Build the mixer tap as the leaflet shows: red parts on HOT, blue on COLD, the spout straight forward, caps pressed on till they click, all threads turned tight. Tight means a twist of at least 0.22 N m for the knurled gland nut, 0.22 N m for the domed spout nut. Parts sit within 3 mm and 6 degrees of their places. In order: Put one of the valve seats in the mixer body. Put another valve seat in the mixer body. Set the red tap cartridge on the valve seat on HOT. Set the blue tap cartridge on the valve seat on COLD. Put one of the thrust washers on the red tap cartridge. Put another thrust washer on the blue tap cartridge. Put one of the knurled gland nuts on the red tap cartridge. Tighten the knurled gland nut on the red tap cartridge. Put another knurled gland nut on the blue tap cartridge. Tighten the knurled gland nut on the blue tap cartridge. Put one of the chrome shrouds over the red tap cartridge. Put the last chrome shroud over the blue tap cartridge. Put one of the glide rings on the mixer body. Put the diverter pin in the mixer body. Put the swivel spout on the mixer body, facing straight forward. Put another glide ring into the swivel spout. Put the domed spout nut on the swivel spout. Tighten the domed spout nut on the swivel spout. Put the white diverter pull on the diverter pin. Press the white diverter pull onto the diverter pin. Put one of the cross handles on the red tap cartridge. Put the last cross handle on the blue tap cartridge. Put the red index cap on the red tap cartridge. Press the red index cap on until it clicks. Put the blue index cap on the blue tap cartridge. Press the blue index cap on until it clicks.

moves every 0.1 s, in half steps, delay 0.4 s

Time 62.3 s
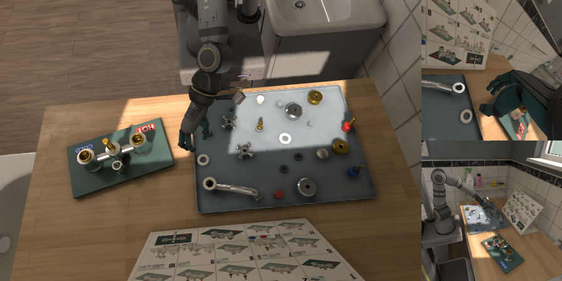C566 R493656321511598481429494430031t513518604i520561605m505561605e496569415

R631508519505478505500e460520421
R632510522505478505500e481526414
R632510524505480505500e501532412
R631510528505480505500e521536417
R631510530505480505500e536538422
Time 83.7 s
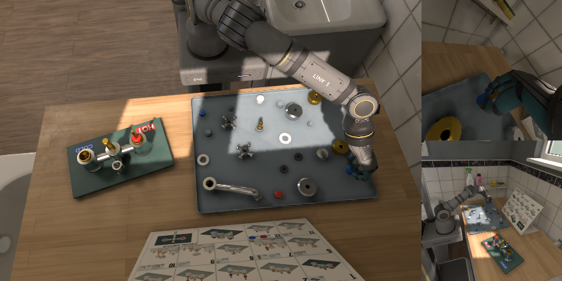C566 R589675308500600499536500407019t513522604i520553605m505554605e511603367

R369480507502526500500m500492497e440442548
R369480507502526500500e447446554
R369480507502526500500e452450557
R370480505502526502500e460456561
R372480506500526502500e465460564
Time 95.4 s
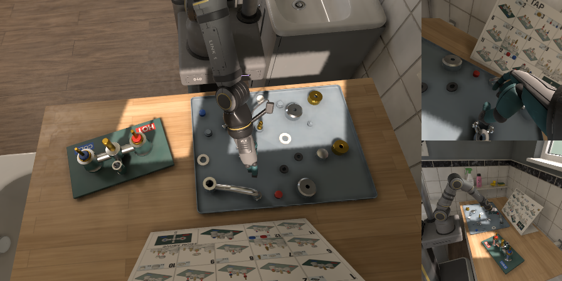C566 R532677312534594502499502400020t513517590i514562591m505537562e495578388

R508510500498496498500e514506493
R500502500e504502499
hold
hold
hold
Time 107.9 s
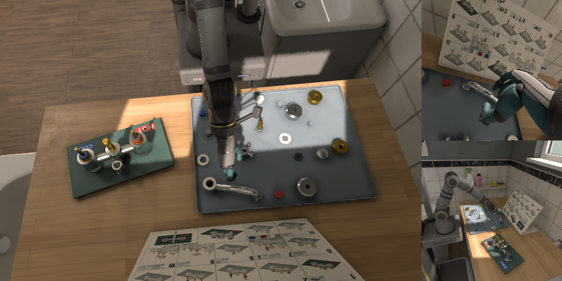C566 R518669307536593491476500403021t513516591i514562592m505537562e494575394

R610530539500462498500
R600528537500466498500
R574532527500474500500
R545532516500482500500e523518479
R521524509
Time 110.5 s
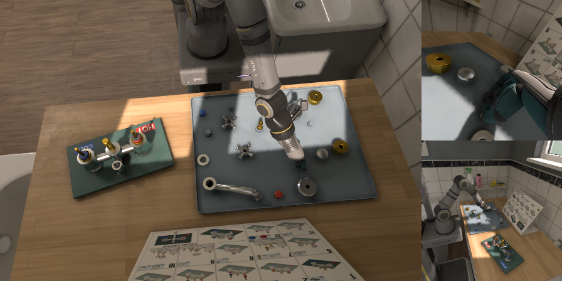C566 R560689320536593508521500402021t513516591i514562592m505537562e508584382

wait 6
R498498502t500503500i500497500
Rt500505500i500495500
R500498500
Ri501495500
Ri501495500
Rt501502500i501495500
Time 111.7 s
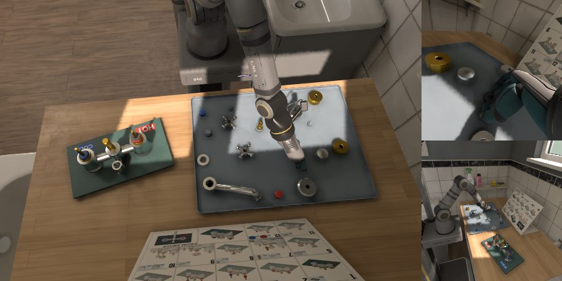C566 R560689320536593508521500402019t514517590i514561591m505537562e508584382

Rt501502500i501495500
Rt500500499i500499499
R498500500t500502499i500497498m500500498
Rm500500497
Rt500505499i500495499
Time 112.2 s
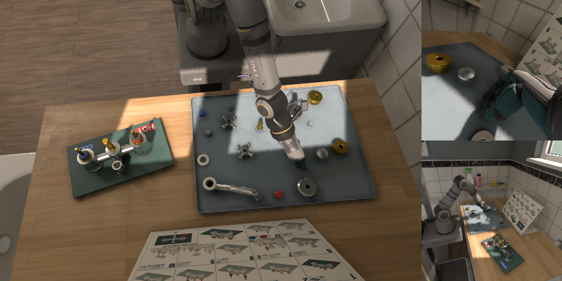C566 R560689320536593508521500402012t514521591i515554592m505537562e508584382

Rt500503499i501496499m500500497
hold
Rm500500497
Rt499503498i500495498
Rt499504498m500500498
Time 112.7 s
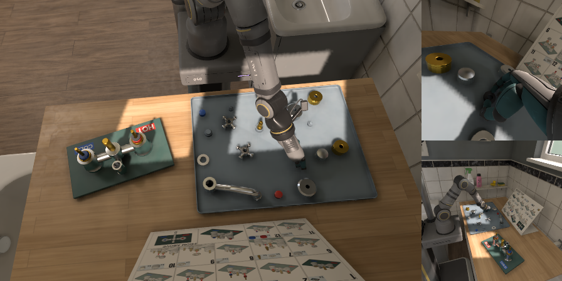C566 R560688320536593508521500402011t515522591i515554592m505537559e508584382

R498498500m500500498
R496488499i501494498m500500498
R490472498500502500500t499503498i501495498
R470460495500510500500t500501499i501496498
R446456492500520500500m500500501
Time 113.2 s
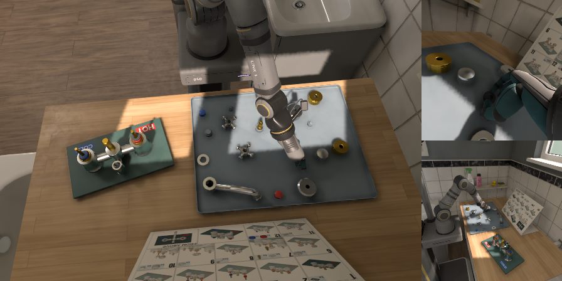C566 R560688320536593508521500402011t515522591i514555592m505537556e508584382

R415460487500528498500m500500502
R393468484500534498500
R379472481500538500500
R375474482500540500500
R373474480500540500500
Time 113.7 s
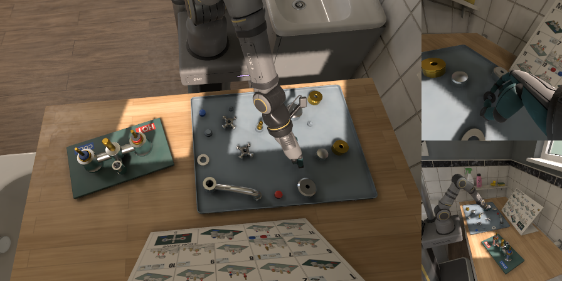C566 R554682320537593505514500401011t514522591i515554592m505537554e504579388

R371476479500540500500t499502499m500500501
R371476481502540500500
R373476483502538500500
R370474485500540500500
R372474487500540502500
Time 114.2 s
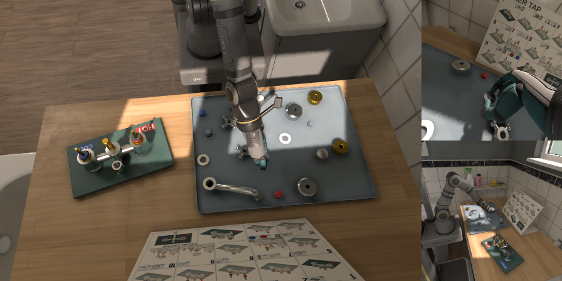C566 R527675315538592493484499401011t514522591i515554592m505537556e497574395

R371474489500540502500
R373474492500538500500
R370474495502538500500
R369474497500540500500
R370474501500540502500
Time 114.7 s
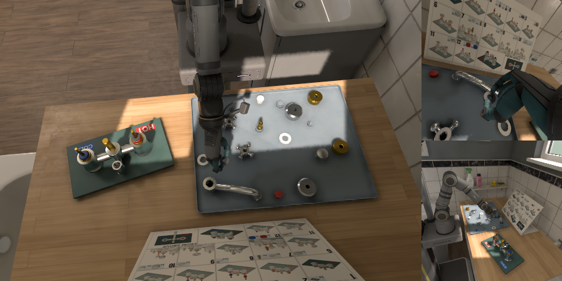C566 R499670312534592483455500411011t514522591i515554592m505537557e493572400

R372474504500540500500
R372474506500540500500
R369476509502540500500
R370476512502540502500
R372474514500540502500
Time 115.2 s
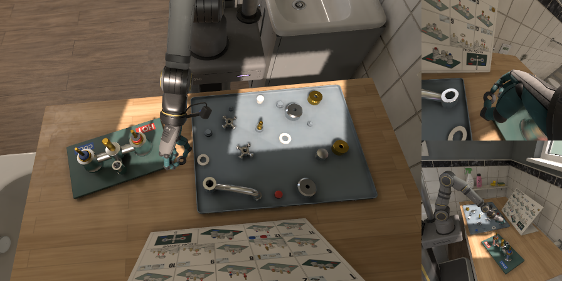C566 R470664311527592473430500428011t514522591i515554592m505537557e490572402

R374474515500540502500t500503498m500500499
R374474515500540500500i501495498
R374474515500538500500t500504498m500500498
R376476515500538500500t500503498
R388478514500534502500e476516470
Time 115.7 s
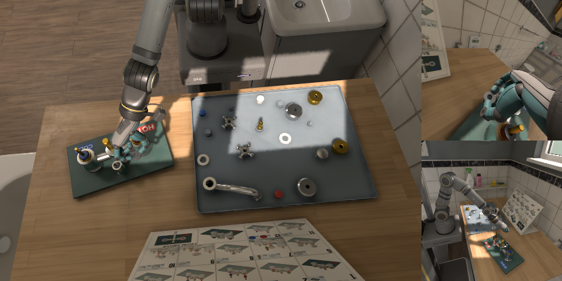C566 R441659314518593467412500453011t514522591i515554592m505537557e488573399

R405484511500530502500t500502499i500496499e478516472
R433498507500522502500
R458512505500516500500t500501499m500500501
R481514502m500500502
R494508501
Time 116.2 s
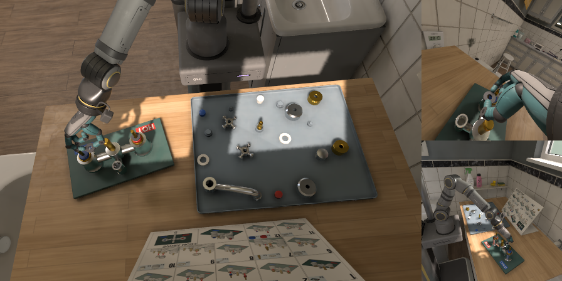C566 R414653317508593463402500480011t514522591i515555592m505537555e483576393

hold
hold
hold
hold
R500502498
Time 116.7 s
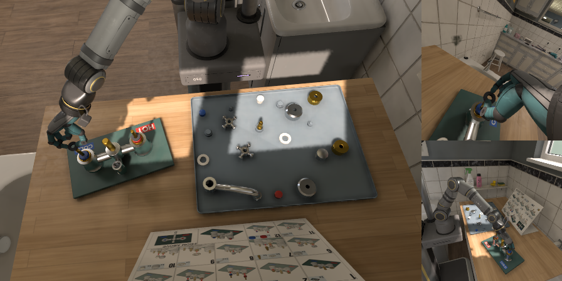C566 R407655318505593462401501489011t514522591i515554592m505537557e481578390

R501504496
R501508496
R500510498
R500510498
R500510500
R500512500
R500512500
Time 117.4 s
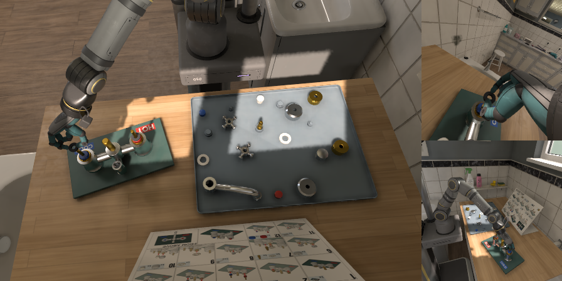C566 R407656318505593462401500489011t514522591i515554592m505537557e481578389

R500512500
R500512500
R500512500
R500512500
R500512500
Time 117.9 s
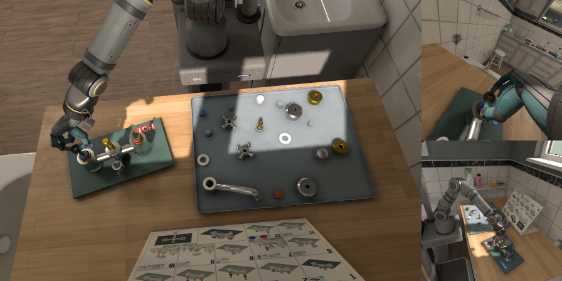C566 R407658318505593462401500489011t514522591i515554592m505537557e481579388

R500512498
R500510498
hold
hold
hold
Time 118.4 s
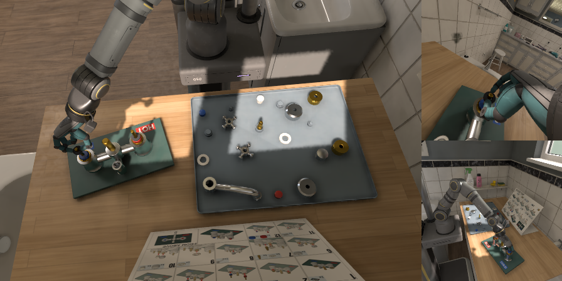C566 R407661318505593462401500489011t514522591i515554592m505537557e481580387

Ri501497499
Rt500501500i500499500
Rt500499500i500501500
Rt500498500
Rt500497500i500503500
Rt499493500i499508499m500500502
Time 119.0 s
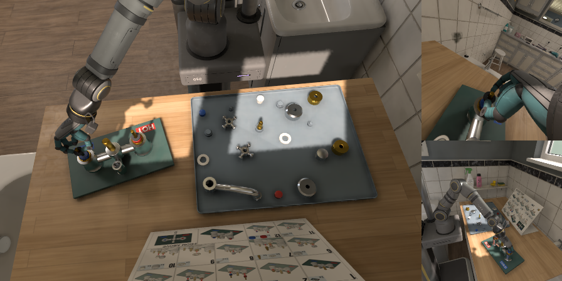C566 R407662318505593462401500489011t514522591i515555592m505537557e481580387

Rt500496500i499507499m500500504
Rm500500504
R500498500m500500503
R500490500m500500502
R500480500
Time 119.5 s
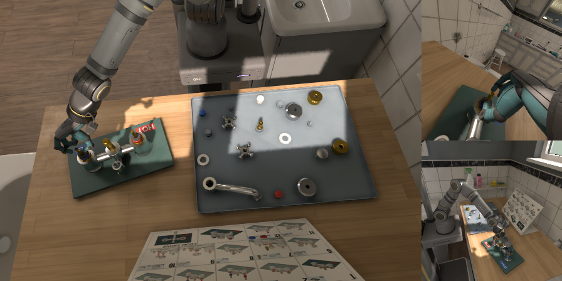C566 R407662318505593462401500489020t513516591i514561592m505537558e481580387

R500472500m500500501
R500474500
R500482500
hold
hold
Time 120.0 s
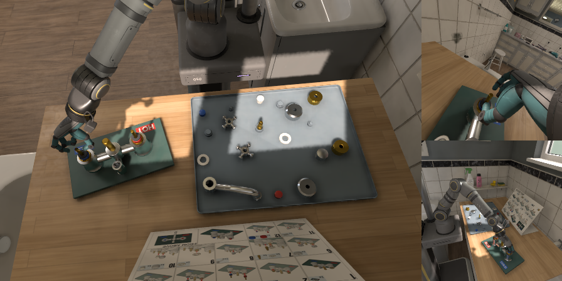C566 R407659318505592462401500489021t514516591i514563591m505537562e481579388

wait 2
Rt500499503i500503505m500500504
Rt500492510i501511512m499503519
Rt501481513i502520513m499523537
Rt500476509i503522507m500544538
Ri505512502m501548523
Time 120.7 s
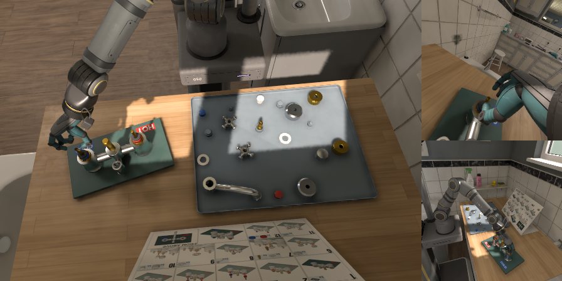C566 R407657318505593462401500489021t514516591i514563592m505537562e481579389

Rt499491499i505506499m501531506
Rt499496499m501516500
hold
hold
hold
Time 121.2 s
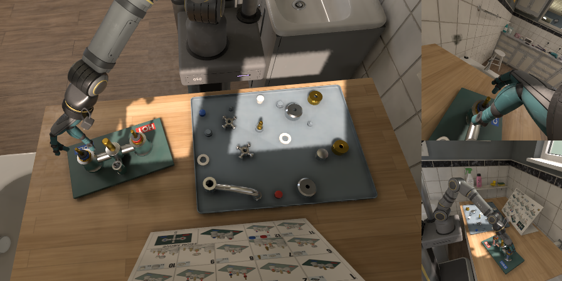C566 R407657318505593462401500489079t514492604i518588605m505580606e481579389

R504478499502498502500t500503501i500497501m500498500
R515460499502492502500t500508501i500491500m500492499
R549458499501482504500t500511501i500488500m500489499
R588474499503472505500t500512501i500490500m500489500
R617494500505466507500t499512500i500491500m500487500
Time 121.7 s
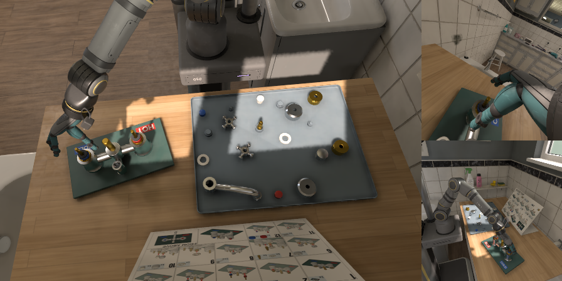C566 R407656318504593463401500489081t513490603i520587605m505589606e482578389

R629508500505462507500t499506500i500495500m500495500
R633516499505462507500t500504500i500496500m500495500
R635518500505462507500t500501500i500501500m500499500
R635518500506460508500t500505500i500499500m500497500
R635518500506460508500t500502500
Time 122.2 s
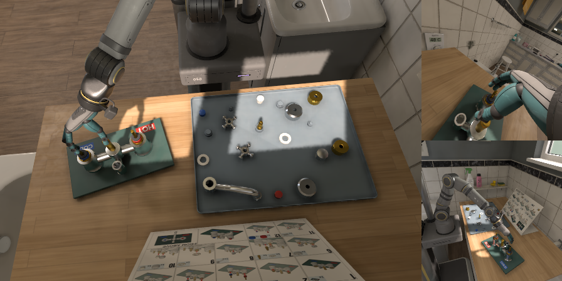C566 R426651318507594466405496469054t512506605i520571606m505572605e489573399

R635520502506460508500t500502500i500498500
R635520502505462507500i500499500
R635518502505460507500
R634518504505460507500
R634518504505460507500
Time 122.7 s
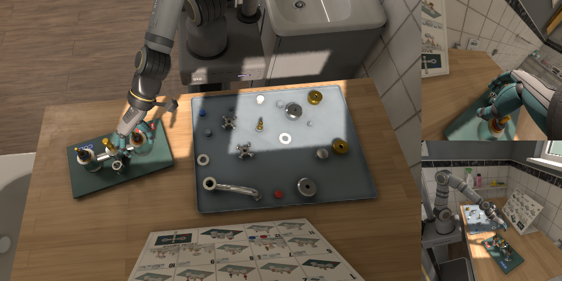C566 R456655318510596472419492442049t513509605i520570606m505570605e494570409

R634518504505462507500
R634518504505462507500
R634518506505460507500
R634518506505460507500
R634518508505460507500
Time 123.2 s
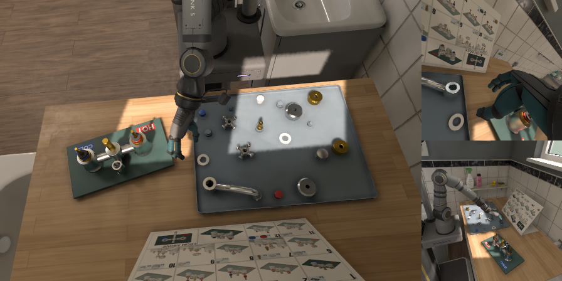C566 R486660319512597479441490420048t513509605i520570606m505570605e493569413

R634518508505462507500
R633518510506460508500
R634518508505460507500
R633518510505460507500
R633518510505462507500
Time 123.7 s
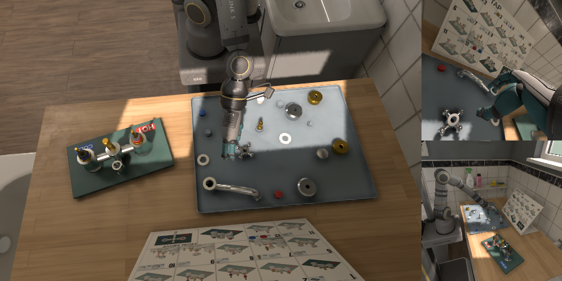C566 R517664320510598486468490406048t513509605i520570606m505570605e501570410

R633516512505462507500
R633516512505462505500
R633518512505460505500
R633518512505460507500
R631516511505460507500
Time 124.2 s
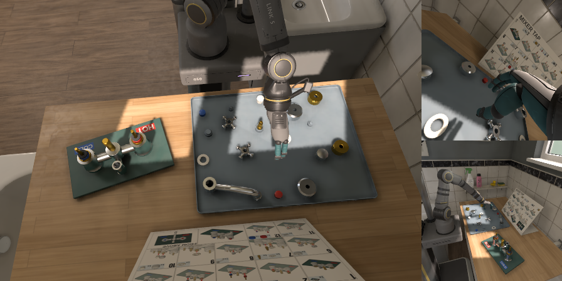C566 R547668322507599492498493400048t513509605i520570606m505570605e513574406

R627516510505462507500
R617516510505466505500
R587522505503474505500
R554526504502482502500
R524520501
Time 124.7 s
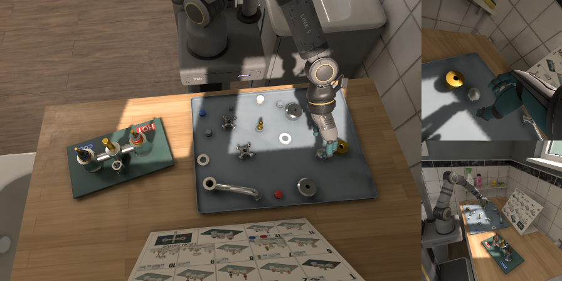C566 R577672325502600498529497404048t513509605i520570606m505570605e522581398

hold
hold
hold
R500512498
R504524499
